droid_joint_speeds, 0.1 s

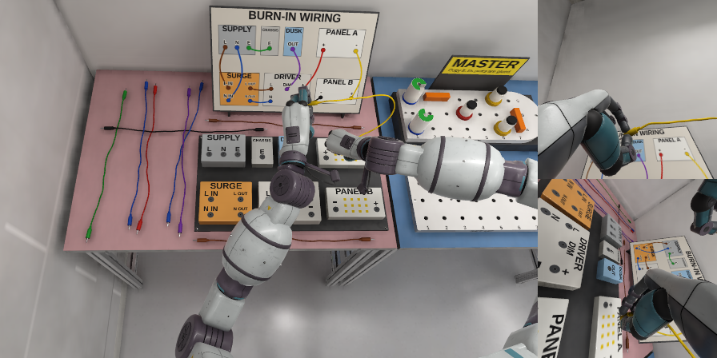R joints 93 58 -100 112 39 -53 25, 702 -261 129, 26 -38 -89, 78 63 -5, 0, tips 21 47 152, 34 68 154, 9 64 154. L joints 41 9 -39 107 -26 -40 69, 771 -132 322, 75 -50 -44, -58 -17 -80, 0, tips 26 -44 134, 29 -69 135, 9 -56 79. Torso joints 552. Base. Camera 216 198 1201, 38 -18 -91, -28 -96 7

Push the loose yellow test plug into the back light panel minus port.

[0.02, 0.27, -0.10, -0.10, 0.12, 0.19, -0.44, 0.99, 0.000, 0.000, 0.000, 0.000, 0.000, 0.000, 0.000, 0.000, 0.000, -0.09, -0.31, -0.04, -0.21, -0.46, 0.10, 0.14, 1.00, 0.000, 0.000, 0.000, 0.000, 0.000, 0.000, 0.000, 0.000, 0.000, -0.004, 0.000, 0.000, 0.00]
